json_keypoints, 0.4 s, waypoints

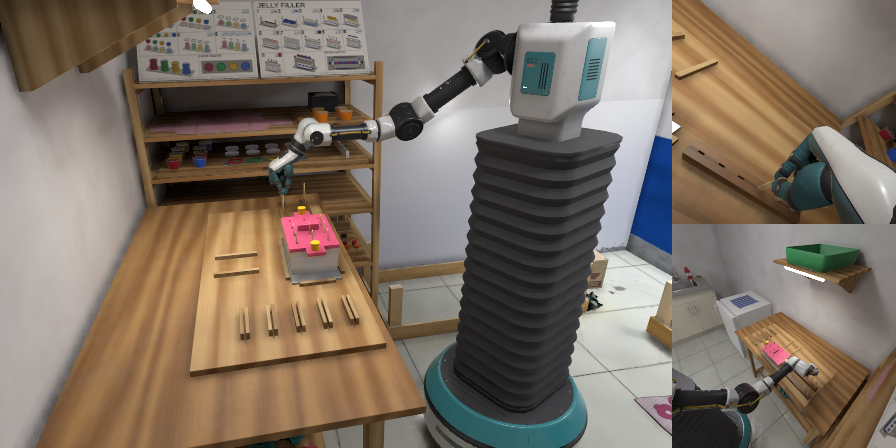R 544 -584 119, 0 0 -100, 91 -42 0, 0, tips 15 38 125, 17 51 125, 6 43 74, -10 40 65, -22 40 59. Base. Camera 1268 723 630, -54 -74 -39, -81 59 -2
{"arm": {"points": [544.1, -583.7, 239.1, 535.4, -579.9, 119.1, 553.5, -588.2, 119.2], "thumb": [15.0, 38.0, 124.6], "index": [16.7, 50.7, 125.3], "middle": [6.2, 43.2, 73.7], "ring": [-9.5, 40.1, 65.4], "little": [-21.6, 39.6, 58.7]}, "base": [0.0, 0.0, 0.000]}

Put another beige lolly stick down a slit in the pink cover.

{"arm": {"points": [544.1, -583.7, 279.1, 535.1, -579.8, 159.1, 553.8, -588.3, 159.2], "thumb": [16.7, 48.2, 120.9], "index": [17.7, 46.5, 122.6], "middle": [6.2, 43.3, 68.4], "ring": [-9.5, 40.1, 61.2], "little": [-20.9, 39.6, 54.7]}, "base": [-0.8, 0.0, -0.001]}
